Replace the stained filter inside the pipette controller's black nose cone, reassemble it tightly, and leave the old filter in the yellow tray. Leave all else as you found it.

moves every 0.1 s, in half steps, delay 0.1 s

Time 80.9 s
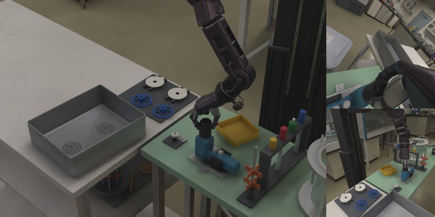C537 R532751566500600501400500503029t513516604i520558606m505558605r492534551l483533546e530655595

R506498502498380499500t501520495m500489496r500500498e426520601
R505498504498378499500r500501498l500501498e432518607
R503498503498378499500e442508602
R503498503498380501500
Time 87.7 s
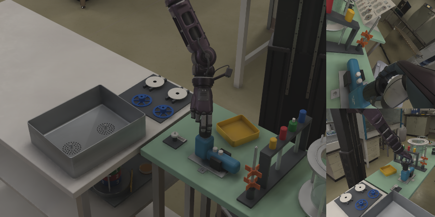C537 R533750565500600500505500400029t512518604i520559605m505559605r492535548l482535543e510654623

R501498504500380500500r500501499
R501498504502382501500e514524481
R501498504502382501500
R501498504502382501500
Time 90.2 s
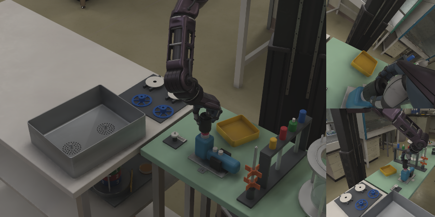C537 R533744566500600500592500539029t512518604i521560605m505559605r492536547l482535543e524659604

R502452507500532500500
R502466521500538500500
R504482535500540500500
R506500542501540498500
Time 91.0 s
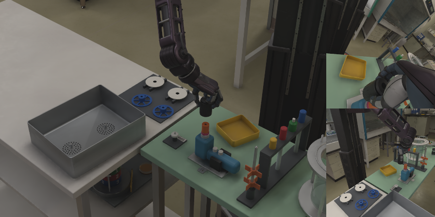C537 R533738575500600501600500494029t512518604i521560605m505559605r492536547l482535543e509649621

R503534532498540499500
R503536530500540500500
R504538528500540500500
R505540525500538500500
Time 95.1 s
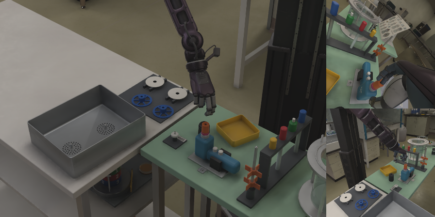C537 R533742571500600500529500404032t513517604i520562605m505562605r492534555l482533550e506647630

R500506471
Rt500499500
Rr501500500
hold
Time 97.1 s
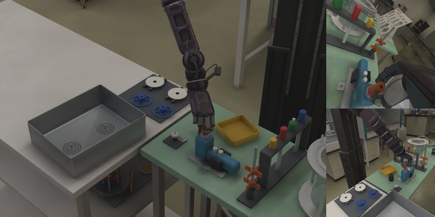C537 R533752566500600500527500404021t513522605i520555606m505556605r492534556l482533550e509656627

Rt500505500i500494500m500495500
Rt500502499i500498499m500499499
Rt501509497i499495498m500496498r500500499l500500499
Rt502517494i498492496m499493496r500500497l500500498
Rt502522492i498489496m499491496
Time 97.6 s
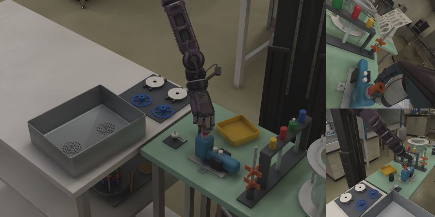C537 R533752566500600500527500404016t513524605i520553606m506553605r492534556l482533550e509656627

Rt502520493l501500498
Ri499488496r500500498l501500498
Rr500500498
Rr500500498l500500498
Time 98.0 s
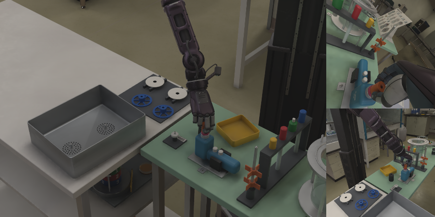C537 R533752566500600500527500404014t513526604i521552605m505552605r492533552l483533547e509656627

hold
R502496501r499500498l500500498
R502490501
R502484501r500500498l500501498
R504480501
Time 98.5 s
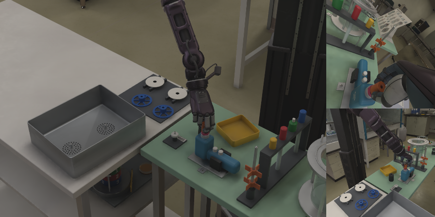C537 R533751566500600500527500404013t513526604i521552605m505552605r492533550l482533545e509655627

R504478501
R504476501i497489496r500501499l500501499
R502480501
hold
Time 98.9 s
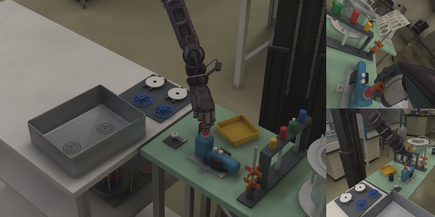C537 R533747566500600500527500404013t513526604i521552605m505552605r492533548l482534544e508652627

R502496501
Rr499501499l500501500
hold
R501498502
R498494512500502500500
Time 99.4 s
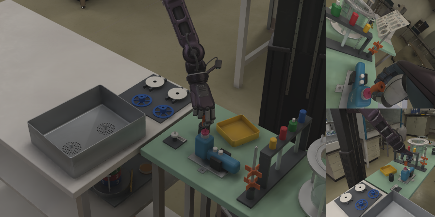C537 R533746566500600500527500404013t513526604i520552605m505552605r491535547l482535543e508651627

R494490525500504500500e491490522
R485502550500506500500e487498544
R478520573500508500500
R473540588500508500500
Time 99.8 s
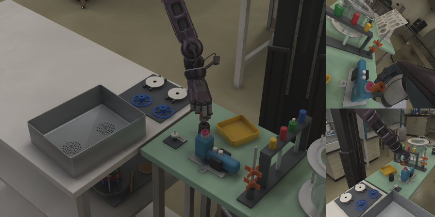C537 R530746573500600500524500403013t513526604i520552605m505552605r491535547l482535543e506650631

R473550590500510500500
R473560588500510500500
R473566582500510500500
R476574572500510500500
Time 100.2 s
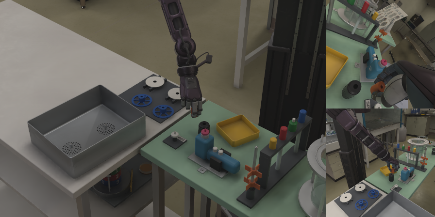C537 R525756590500600500517500402013t513526604i520552605m505552605r491535547l482535543e506658648

R481582563500510500500
R488580547500510500500
R494570527499508502500
R498550512
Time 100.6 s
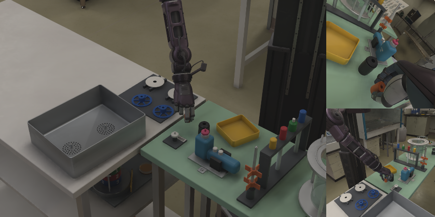C537 R521772601500600500511500401013t513526604i520552605m505552605r491535547l482535543e512671660

R501530502
R502518499
R502514499
hold
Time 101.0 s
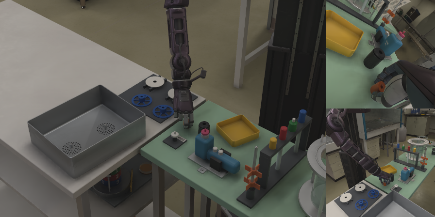C537 R521779602500600500510500401013t513526604i520552605m505552605r491535547l482535543e517680663

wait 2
Rt501515495i498491497m500494498r500501500
R501500498500502500500t500505499i499497499m500498499
Rt500499500i500501500m500501500r500499500
Rt500497500i500503500m500503500r500499500
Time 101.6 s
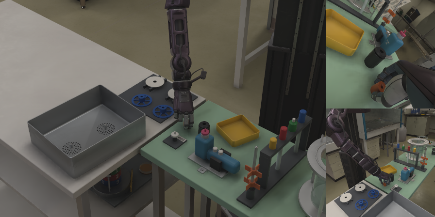C537 R521779602500600499510499400014t513526604i520552605m504552605r491536547l482535543e518680663

R502500499t500495500i500505500m500505500
Rt500491500i500510500m500510500r500500503l500498502
Rr500499503l500499502
Rt500495500i500505500m501505500r500499506l500498504
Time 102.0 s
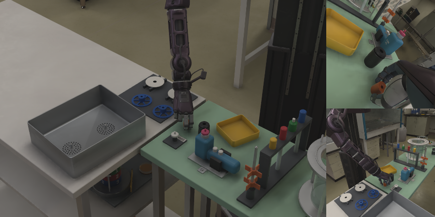C537 R521779602500600499509499400029t513519604i520560605m504560605r491534549l482534544e518680663

hold
R501498496l500500501
Rr500500502l501500501
Rl501500501
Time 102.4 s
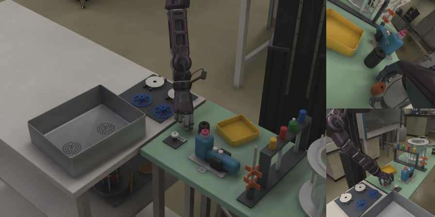C537 R521779602500600499509499400035t512515604i520563605m505563605r491533553l481533547e518680662

Rm500500501r500500502
Rl500500501
Rl500500501
R502492499l500500501
R502480499l500500501
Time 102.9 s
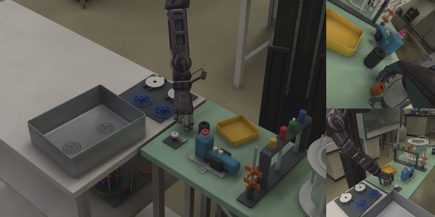C537 R521779602500600499509499400035t512515604i520563605m505563606r492533556l482533549e517680662

R502460494500498500500l500500501
R505440489501496498500
R511424472500494500500
R520420449500492500500
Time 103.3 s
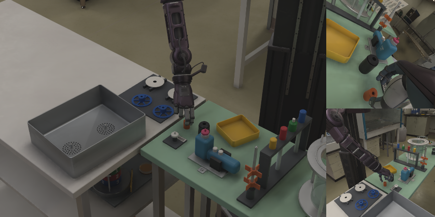C537 R521770600500600499511499401035t512515604i520563605m505563606r491533556l482533549e513673661

R525422432502490501500
R528428423502488499500
R529432417501488498500
R531436411500488500500e494446410
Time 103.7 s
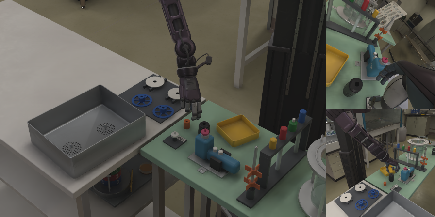C537 R526755587500600500518500402035t512515604i520563605m505563606r491533556l482533550e506660650

R531448411500490500500
R529464413499490502500
R524486428500492500500
R516506455500494500500
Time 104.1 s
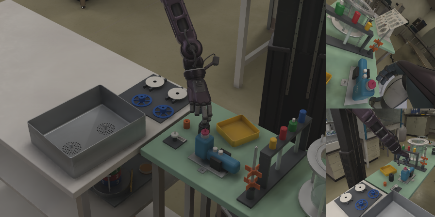C537 R531746570500600500525500403035t512515604i520563605m505563606r491533556l482533550e506651632

R508516480
hold
hold
hold
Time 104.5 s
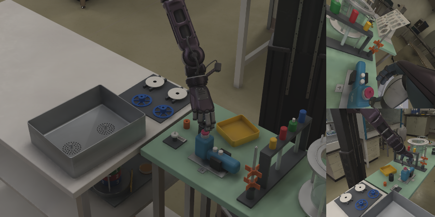C537 R533748565500600500526500404035t512515604i520563605m505563606r491533556l482533550e508653626

hold
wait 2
R503500503
hold
hold
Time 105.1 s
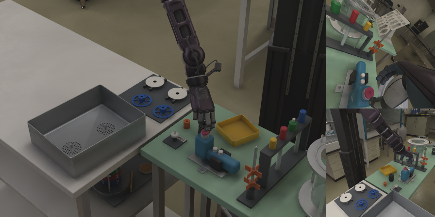C537 R533748566500600500526500404035t512515604i520563605m505563606r491533556l482533550e508653626

R502498501
hold
R502500501
R502512501
R502524501
R502532501502498501500
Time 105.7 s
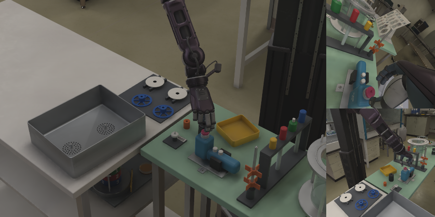C537 R533750566500600500526500404035t512515604i520563605m505563606r491533556l482533550e509654626

R502532501
R502526501
R502518499
hold
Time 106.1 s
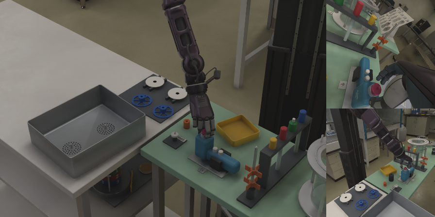C537 R533756566500600501527501404035t512515604i520563605m505563606r491533556l482533550e510659626

R502502501
hold
Rt500505500i499495500m500494500
hold
Ri500495500m500494499
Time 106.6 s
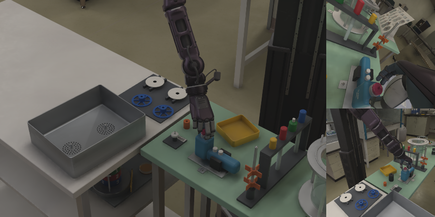C537 R533756566500600500527500404031t513517604i520561605m505560606r491533556l482533550e511660626

Rt500504500i500495500m500494499
Rt500504500i500495500m500494500
Ri500495500
Rt500504500i500495500m500501500
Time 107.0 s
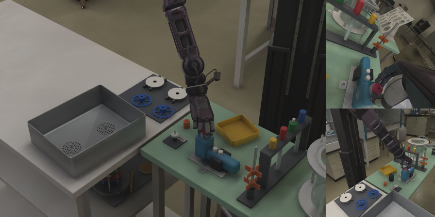C537 R533756566500600500527500404020t513522604i520555606m506554606r491533556l482533550e511660626

Rt500503499i500498499m500498498
Rt501509498i499496499m500495498r500500498l501500499
Rt501510497i499495498m499493498l501500498
Rr500500497
Ri499494498l500500498
Rm500494498r500500498l500500498
Rr500500498
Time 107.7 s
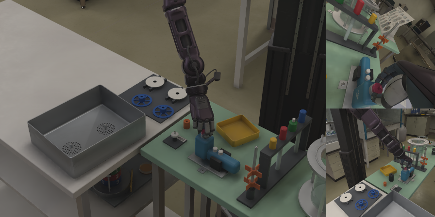C537 R533756566500600500527500404018t513523604i520554605m505553605r492533553l482533547e511660626

Rr500500498l501501498
hold
R501494502t500510498r500500498l500500498
R501488502
R502484501
R502480501t501512497i499493498m500492497r500501498l500501499
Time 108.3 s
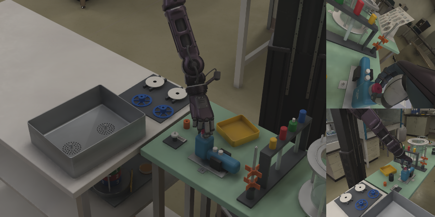C537 R533756566500600501527501404018t513523604i520554605m505554606r492533550l482533544e510659626

R504476501t501513496i499492498
R504474501t501514496
Rt501512496i499494498m500493497r500501499l500501499
R502494501t501510498i499495499m500495498
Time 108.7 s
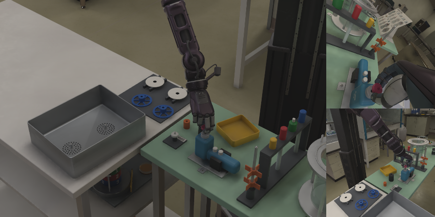C537 R533752566500600500527500404017t513523604i520553605m505553606r492534548l482535543e510656626

Rr500501499
Rr500501499
Rt501511497
R508498507
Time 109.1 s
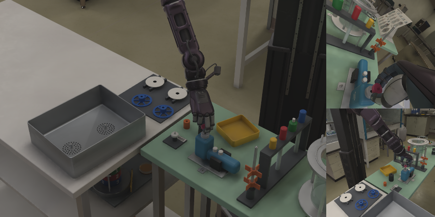C537 R533751566500600500527500404018t513523605i520553606m506553605r492535547l482535543e509655626

R520496517
R539500537
R558512557
R572526572e501540544
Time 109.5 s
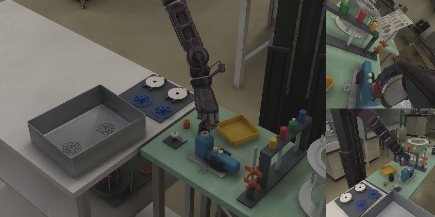C537 R538752570500600501527501404018t513523604i520553606m506553605r492535547l482535543e509656628

R579536578e506548542
R579546576e514556536
R578556574e522564532
R562568558e529566521
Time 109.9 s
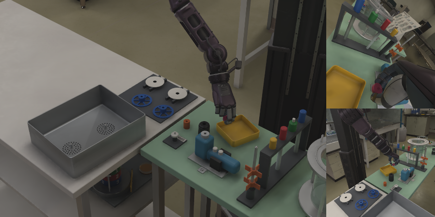C537 R554761587500600500527501404018t513523604i520553606m506553605r492535547l482535543e511668637

R538580534e536568513
R515576513e534558506
R503556503e527540502
R502534501t501512497i499494498m499494498r499501500e516522501
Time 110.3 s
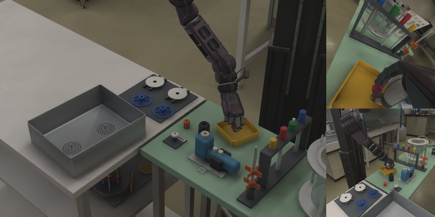C537 R559774592500600501527500404018t513523604i520553606m506553605r492535547l482535543e516678639

R502520501t500510497i499495498m500495498e510514501
R502512501e506510502
Re504504501
Rt501511497
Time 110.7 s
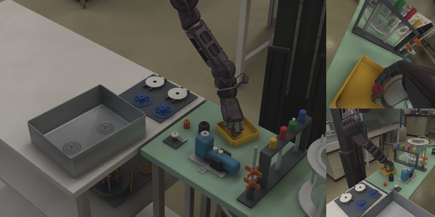C537 R559778592500600500527500404018t512523604i520553605m506553605r491536547l482535543e519681639

Rt501513497i499494499m499494498
Rt501511498i499495499m499495499
Rt501508498i500496499m500496499
Rt500503499i500499499m500499499
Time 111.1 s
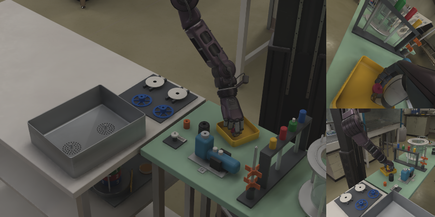C537 R559778592500600500527500404018t512523604i520553606m505553606r491536547l482535543e519681639

R500500500500502500500t500499500i500501500m501501500
Rt500497500i500503500m500503500
Rt500495500i500505500m500505500
Rt500491500i500510500m500511500r500498502l500499503
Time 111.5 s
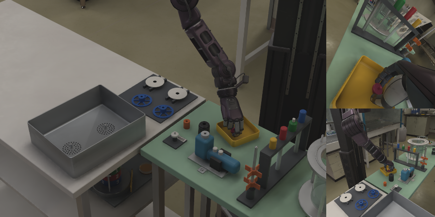C537 R559778592500600500526500404022t512521604i520555605m506555606r491536547l482535543e519681639

Rt500495500i500508500m500509500r500499503
Rm500505500r500498506l501498505
Rr500500504l500499502
R502492499r500500502l501498503
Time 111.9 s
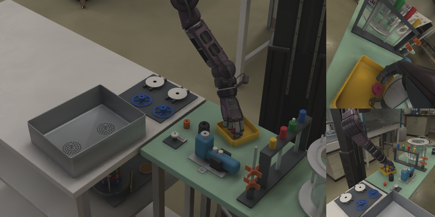C537 R559778592500600500526500404037t512515604i520564605m506564605r491534551l482534547e519681639

R502480499r500500502l501499502
R496462499
R486440498
R464432493r500500502l500500501
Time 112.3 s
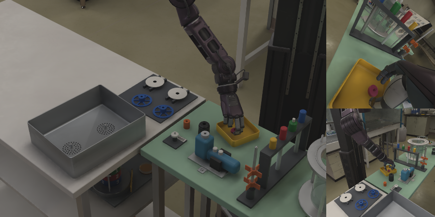C537 R558773592500600500526500404037t512515604i520564605m506564605r491534554l482532549e517679639

R430442489
R404460486e467442519
R388476483e474450517
R384486482
